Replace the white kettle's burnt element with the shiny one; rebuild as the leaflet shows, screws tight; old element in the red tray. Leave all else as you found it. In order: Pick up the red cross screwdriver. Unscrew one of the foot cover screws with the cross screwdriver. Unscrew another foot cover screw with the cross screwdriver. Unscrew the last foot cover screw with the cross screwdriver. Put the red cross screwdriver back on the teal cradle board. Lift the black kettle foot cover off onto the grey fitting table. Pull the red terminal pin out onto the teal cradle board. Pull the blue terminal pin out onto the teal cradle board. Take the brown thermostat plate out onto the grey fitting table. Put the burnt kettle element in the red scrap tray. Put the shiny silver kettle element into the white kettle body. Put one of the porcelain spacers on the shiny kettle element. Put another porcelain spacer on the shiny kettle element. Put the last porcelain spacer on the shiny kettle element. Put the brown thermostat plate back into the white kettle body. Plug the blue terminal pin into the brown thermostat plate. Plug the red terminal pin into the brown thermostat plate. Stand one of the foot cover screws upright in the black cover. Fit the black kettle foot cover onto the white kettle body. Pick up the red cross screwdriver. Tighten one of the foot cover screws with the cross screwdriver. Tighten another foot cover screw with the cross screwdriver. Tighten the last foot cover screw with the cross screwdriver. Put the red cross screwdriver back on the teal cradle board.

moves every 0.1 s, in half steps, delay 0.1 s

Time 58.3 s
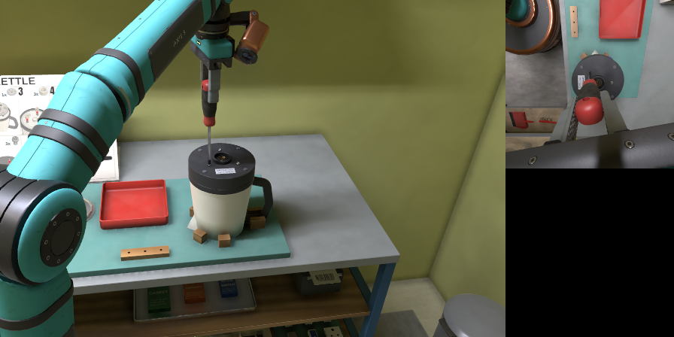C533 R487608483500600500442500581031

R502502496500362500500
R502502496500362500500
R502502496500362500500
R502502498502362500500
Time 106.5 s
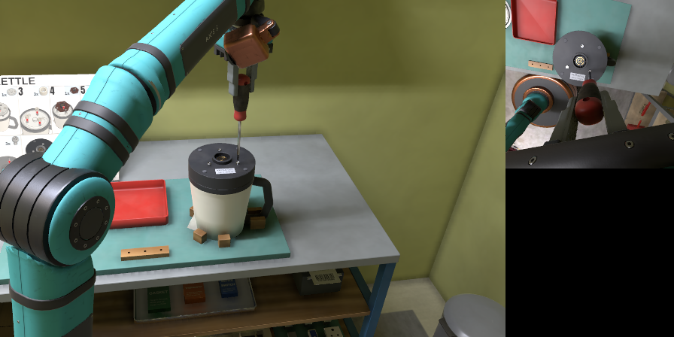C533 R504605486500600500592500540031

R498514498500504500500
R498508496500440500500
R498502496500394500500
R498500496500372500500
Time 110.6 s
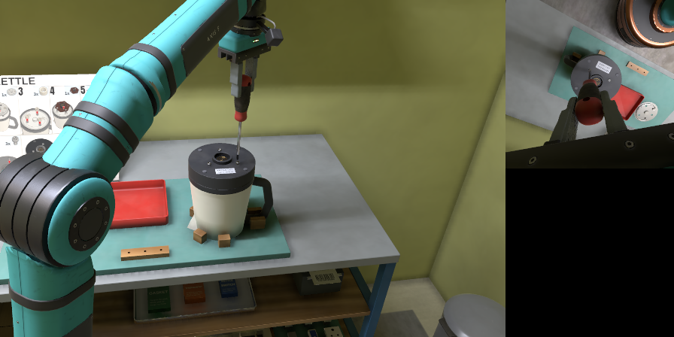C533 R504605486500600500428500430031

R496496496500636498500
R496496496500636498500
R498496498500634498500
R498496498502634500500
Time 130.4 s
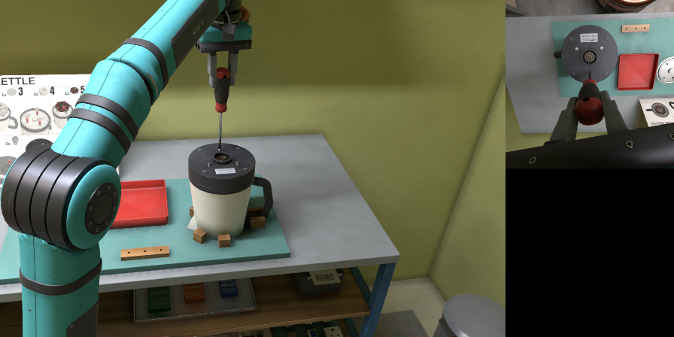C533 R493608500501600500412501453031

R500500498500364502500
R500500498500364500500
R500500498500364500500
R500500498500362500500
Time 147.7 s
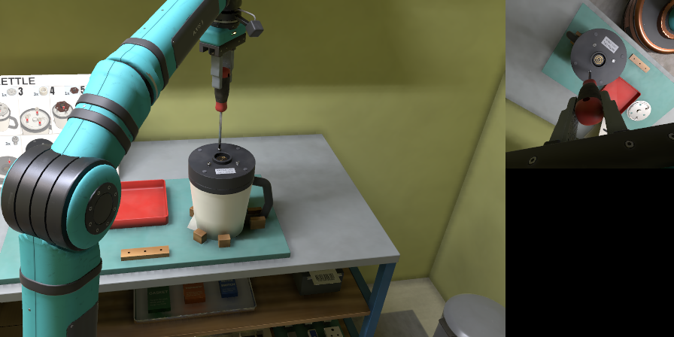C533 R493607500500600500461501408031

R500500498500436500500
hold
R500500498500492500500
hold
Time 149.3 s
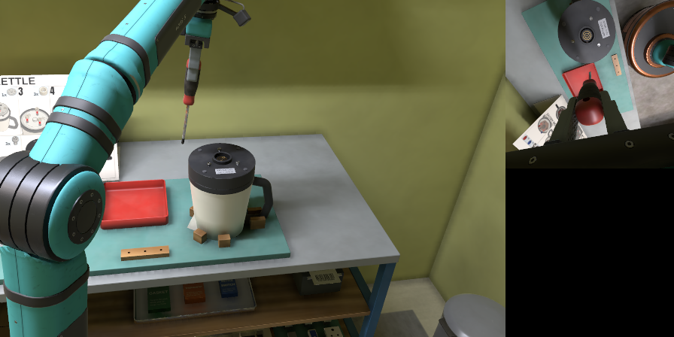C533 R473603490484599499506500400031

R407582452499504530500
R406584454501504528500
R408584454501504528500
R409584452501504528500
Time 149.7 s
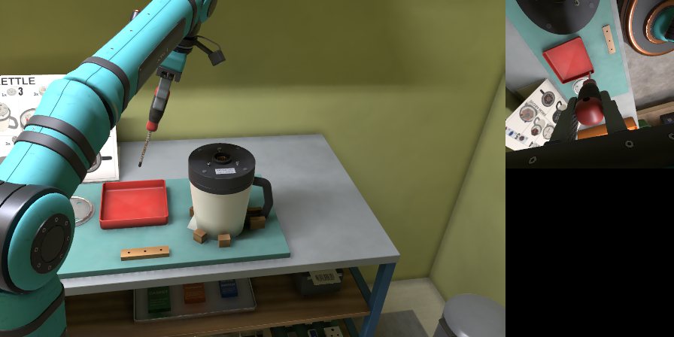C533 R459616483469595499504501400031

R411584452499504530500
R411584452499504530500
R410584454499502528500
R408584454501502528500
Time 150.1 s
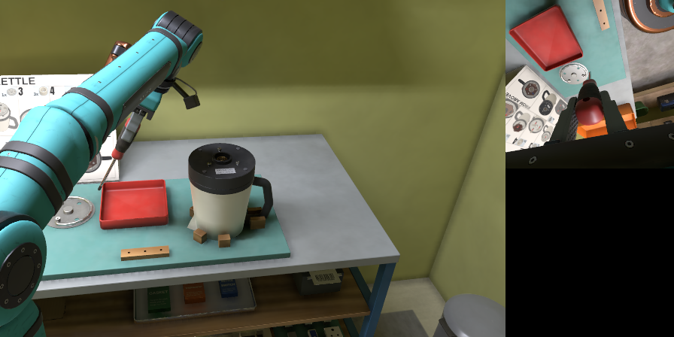C533 R441632475452588500502501400031

R408584454501504528500
R410584454499504528500
R412584454499504528500
R414582454499504528500
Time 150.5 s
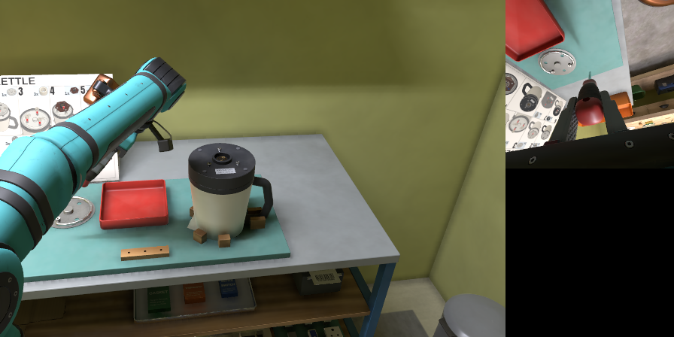C533 R427645468440580501500501400031

R420578457499504526500
R439570467500502520500
R460562478500502514500
R477556487
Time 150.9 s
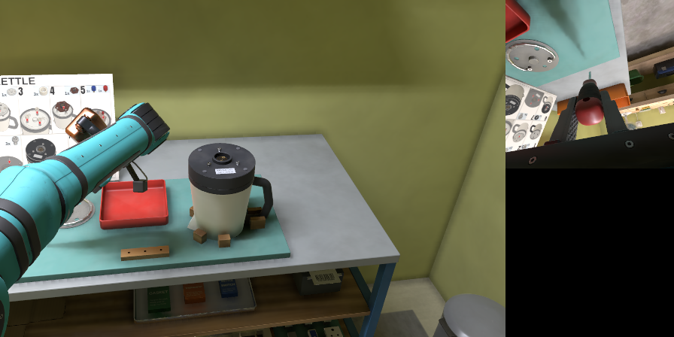C533 R413659461428570501498500400031

R489552491
R494540495502500502500
R498528496
R500514498
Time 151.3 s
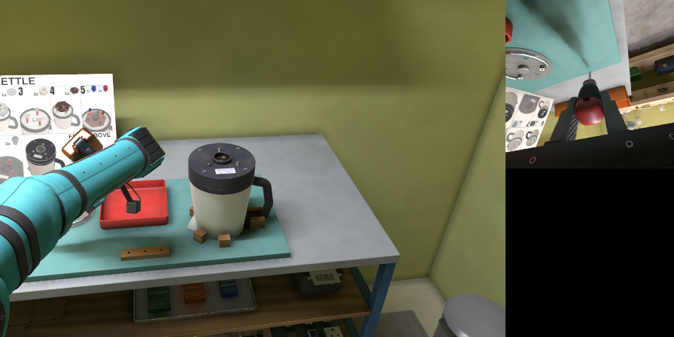C533 R410669460426567502497500400031

hold
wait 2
R500498498
hold
hold
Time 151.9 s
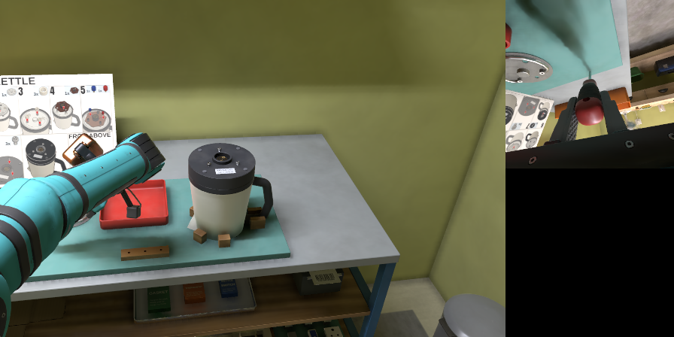C533 R410671460426567502498500400031

R502498500
hold
hold
R500498498
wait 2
R500498498500502500508
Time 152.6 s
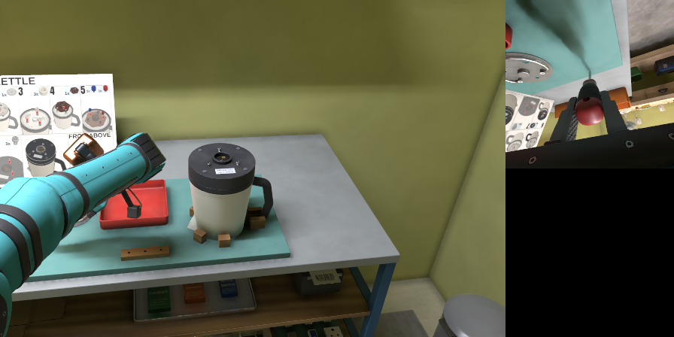C533 R410671460426567502498500400031

R500500498
R508508497
R516522498500500500508
R528542497
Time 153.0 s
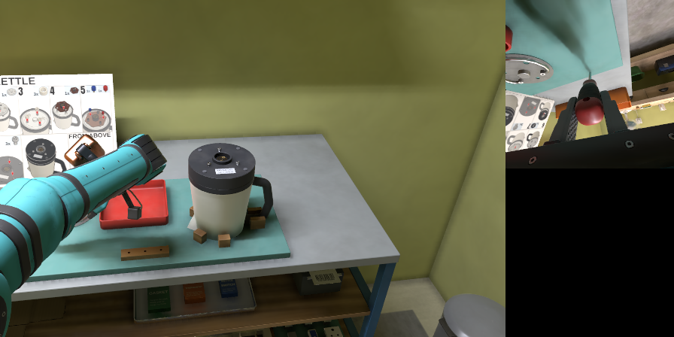C533 R412672460425566502497500400032

R536560498500500498508
R539574496
R537578496
R528576497
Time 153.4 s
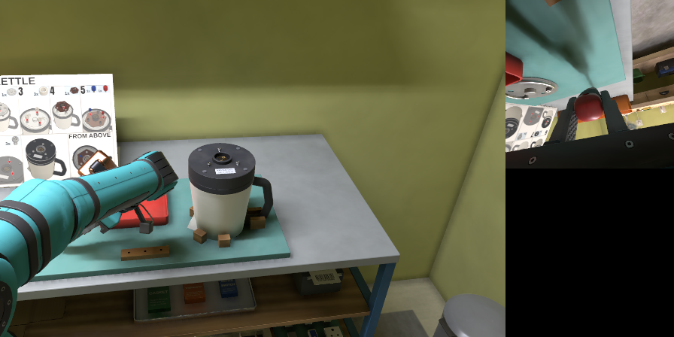C533 R418684460425566502497500400032

R522568498
R514552498
R508536497
R504518496
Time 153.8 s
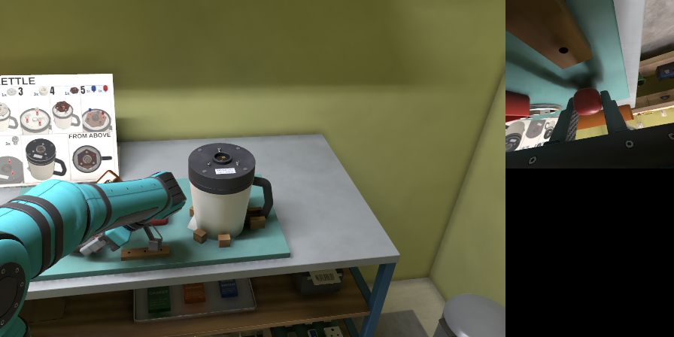C533 R421694460425567502497500400032

hold
hold
hold
R500498498500498498520
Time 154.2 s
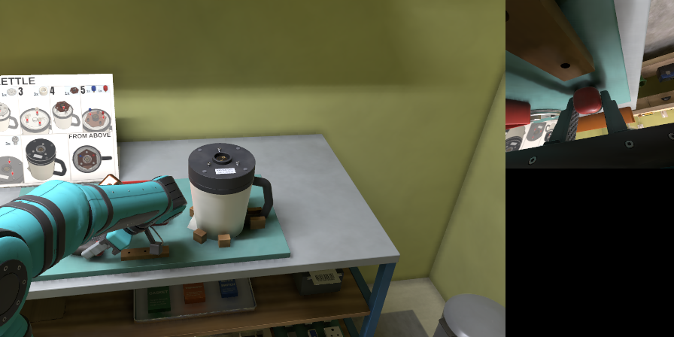C533 R421695460426567503497500400032

hold
R500498498
R500498498500500500500
R500492498
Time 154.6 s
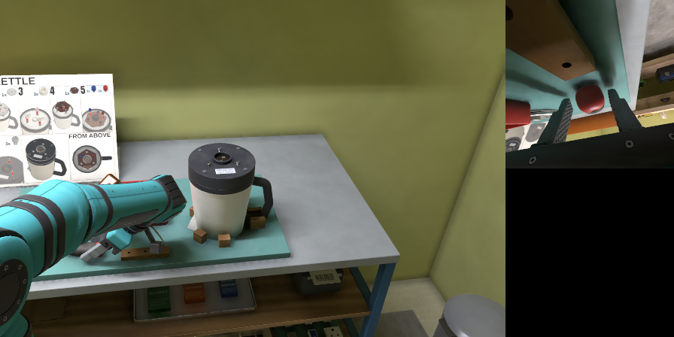C533 R421695460426567502497500400052

R500478498
R500454498
R502428498
R512414503498508496509
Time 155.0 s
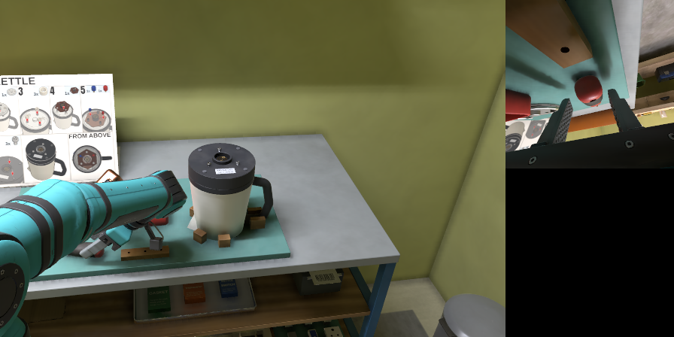C533 R421689460426567502497500400052

R527410511495516491500
R542416521492526485500
R555422526490534481500
R563428529488538479500
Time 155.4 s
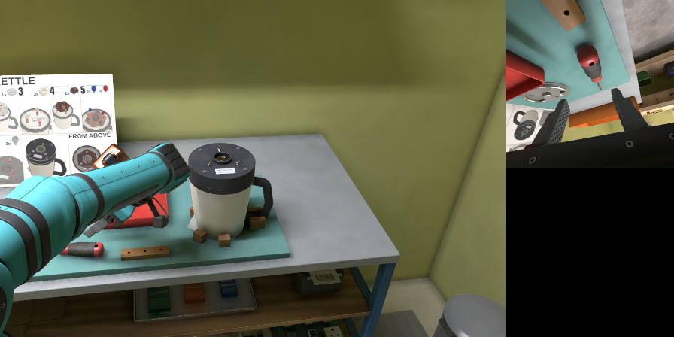C533 R426676462431572507487497401061

R569428530488540477500
R571428530488540477500
R571428532489542475500
R569428530489542475500
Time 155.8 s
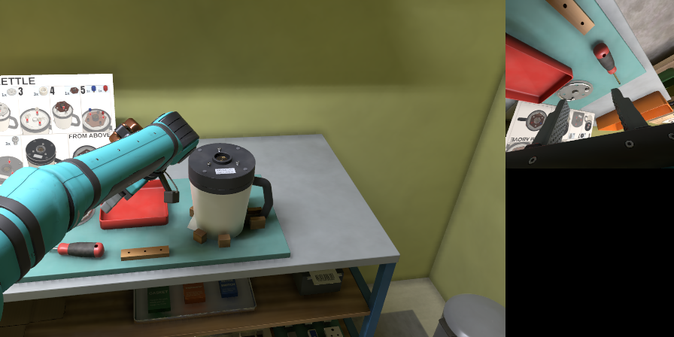C533 R438664468444581516463493407061

R569430530489542475500
R571430528488540477500
R573428530488540477500
R573430528488540477500
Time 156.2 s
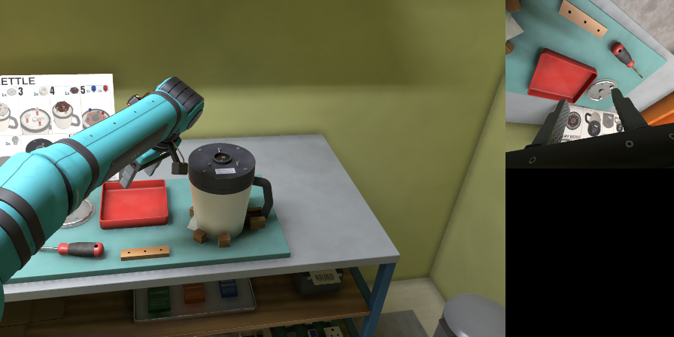C533 R450652473461589522441493420061

R573434528486542476500
R577442529486542478500
R581452531484542478500
R585462531482540480500
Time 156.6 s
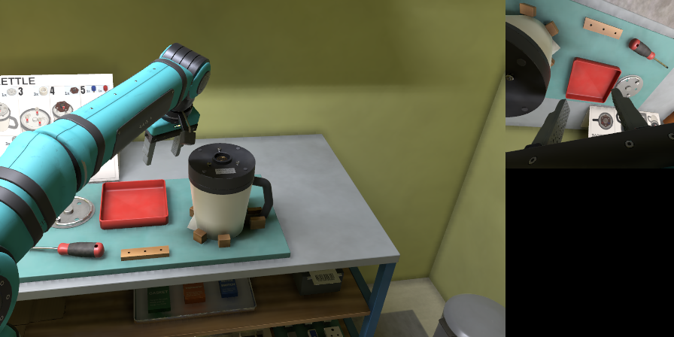C533 R465640479480596521420497440061

R587472532480540482500
R589482532477540485500
R593490532477542487500
R589498532477540489500
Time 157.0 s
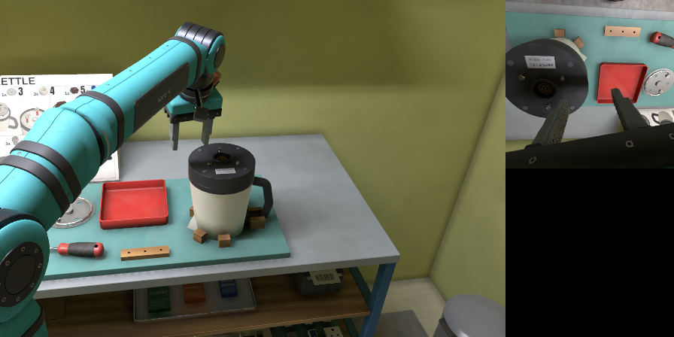C533 R479637484492599513409498458061

R581502529479536490500
R564512521483528492500
R547522513489520493500
R527530507494512495500
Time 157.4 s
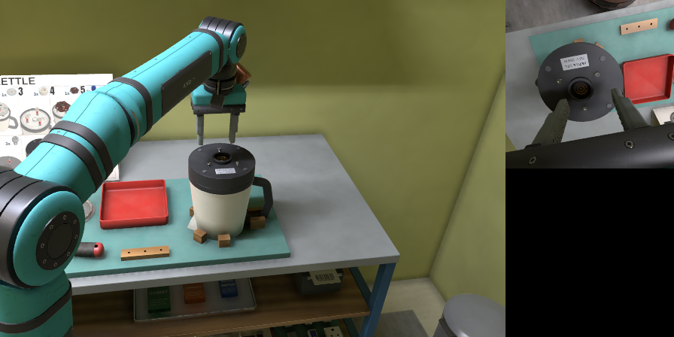C533 R492638489499600502402499478061

R512528501
R504520500
R500510498
hold
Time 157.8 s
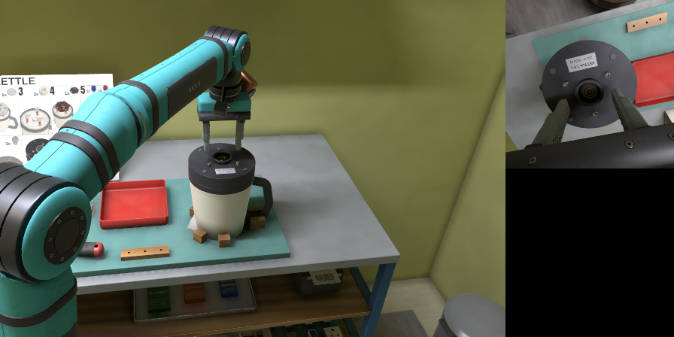C533 R495643490500600501402500482061

hold
R500498498500500500500
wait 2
R498504496
R498512496
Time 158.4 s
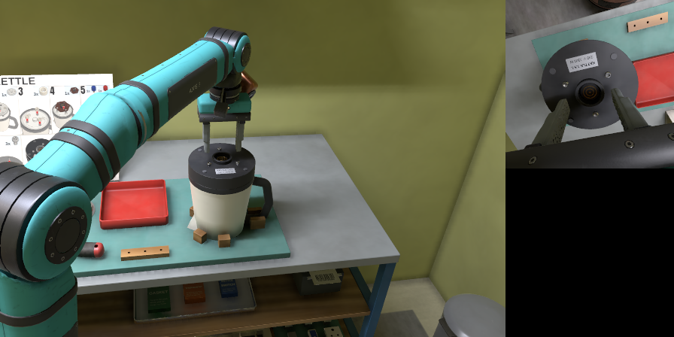C533 R495643490500600500402500482061

R498522496
R500526498
R500524498
R500518496
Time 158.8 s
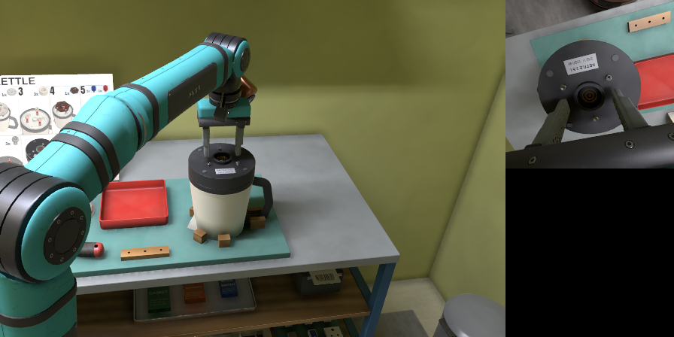C533 R495647490500600500402500482061

R498508496500500500500
hold
hold
R500498498500500500460
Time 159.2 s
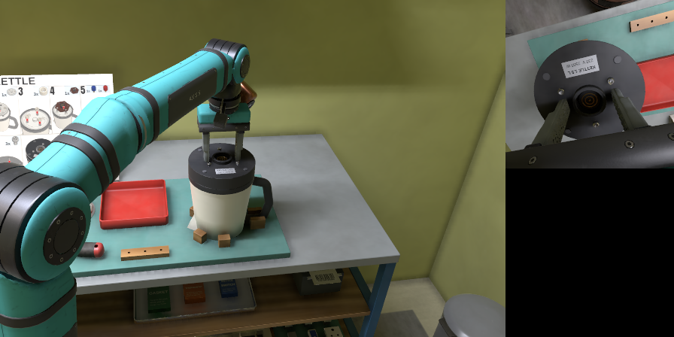C533 R495649490500600500402500482061

R500498498500500500460
R500498498500500500460
R500498498500500500490
R500492498500500500490
R500484498500500500490
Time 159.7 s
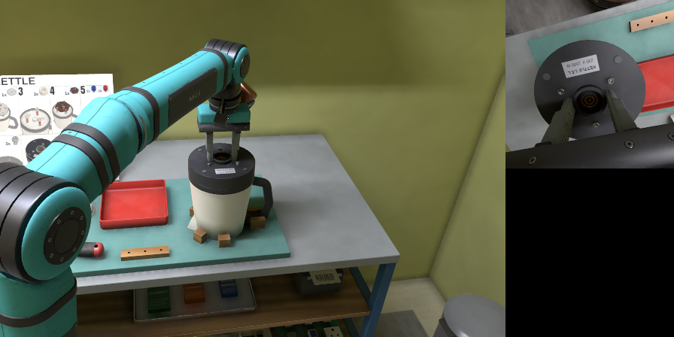C533 R495649490500600500402500482045

R498476496
R498474496
R498478496
hold
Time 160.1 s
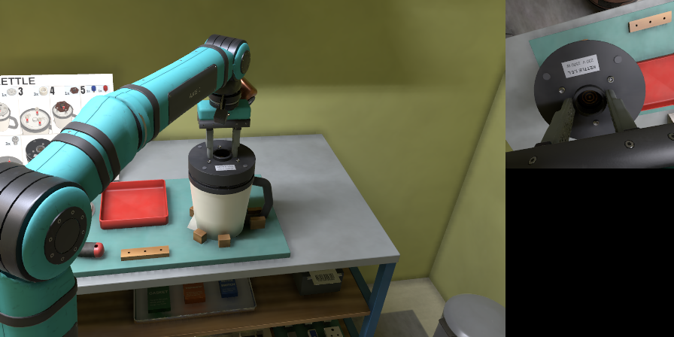C533 R495647490500600500402500482045

hold
hold
R500484498
R500470498
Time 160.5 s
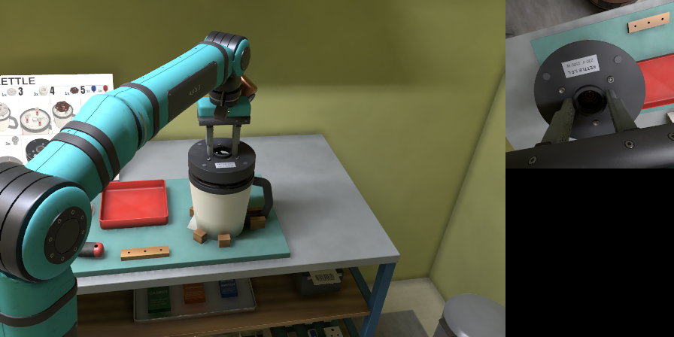C533 R495645490500600500402500482045

R506450503
R515440508
R534446522
R554456536
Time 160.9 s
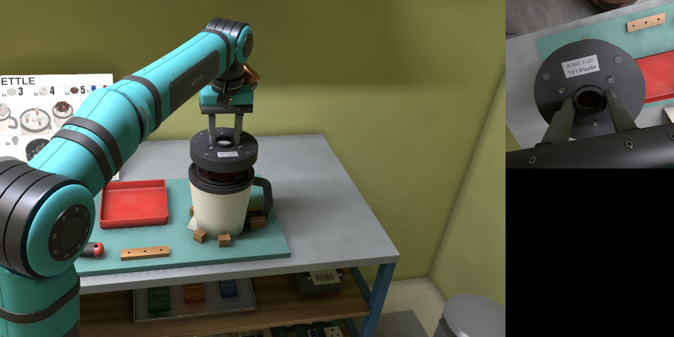C533 R497636492500600500402500482045

R577468553
R594474563
R603478570
R605482572
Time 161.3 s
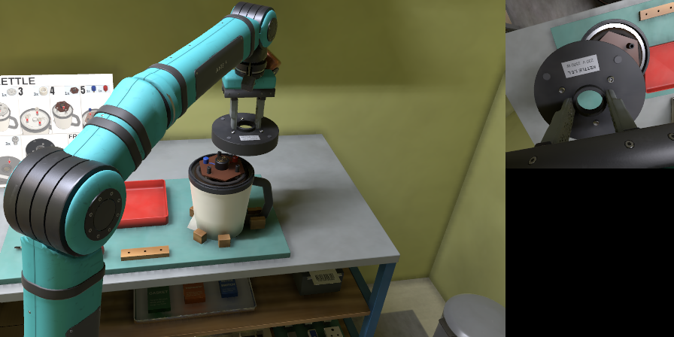C533 R512632502500600500402500482045

R599492569
R590504562
R577528551
R564552541
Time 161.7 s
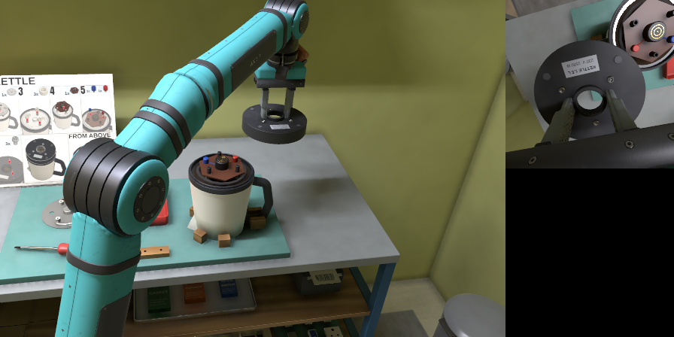C533 R526632513500600500402500482045

R555580534
R549600533
R547612531
R549616533
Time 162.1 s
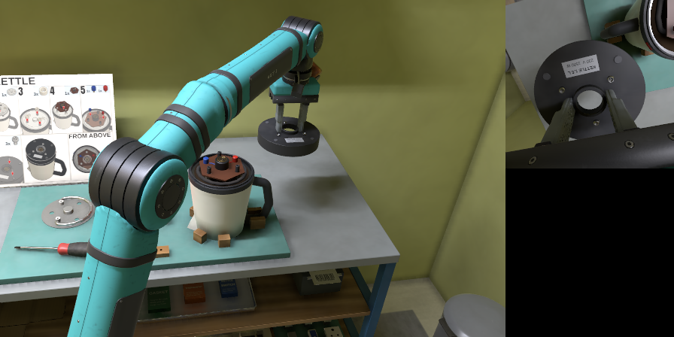C533 R536646520500600500402500482045

R549614531
R549614531
R549616531
R547614531
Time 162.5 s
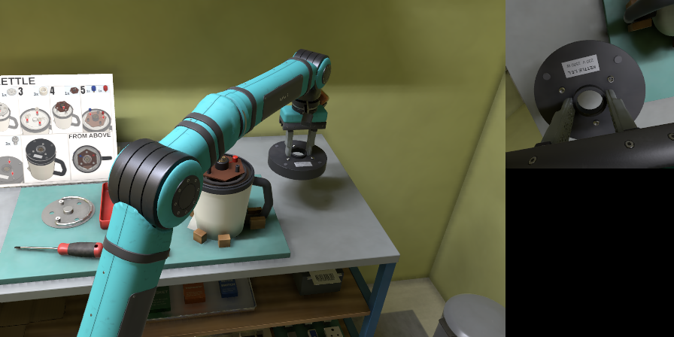C533 R545667526500600500402500482045

R541608529
R534600522
R523584515
R513570505
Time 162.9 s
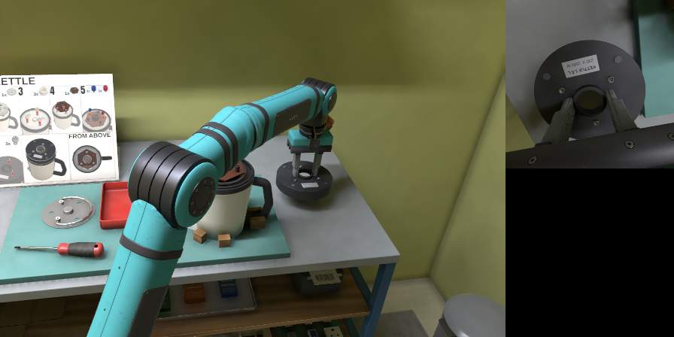C533 R552688531500600500402500482045

R506548501
R502530498
R500514498
hold
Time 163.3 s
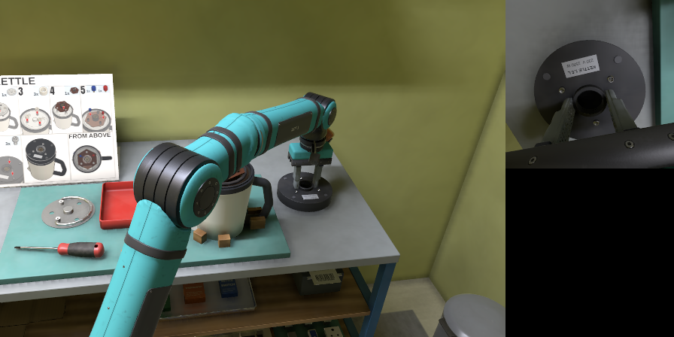C533 R553695532500600500402500482045

hold
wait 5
R498496498500500500516
hold
hold
